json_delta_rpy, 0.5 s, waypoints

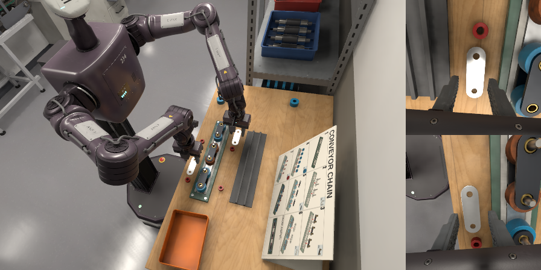R 378 -91 54, 0 1 -100, 100 1 0, 42. L 530 102 39, 1 2 -100, -100 4 -1, 42. Base. Camera 692 -545 944, -28 53 -80, 94 31 -12

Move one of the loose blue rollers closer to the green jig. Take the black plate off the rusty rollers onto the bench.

{"right": {"position": {"x": 60.4, "y": 49.0, "z": 39.3}, "rotation": {"roll": -0.2, "pitch": 0.2, "yaw": 0.0}}, "left": {"position": {"x": 45.6, "y": 51.6, "z": 29.7}, "rotation": {"roll": 9.7, "pitch": -0.2, "yaw": -16.8}, "grip": 0.49}, "base": {"forward": 0.1, "left": 0.2, "turn_left": 0.0}}
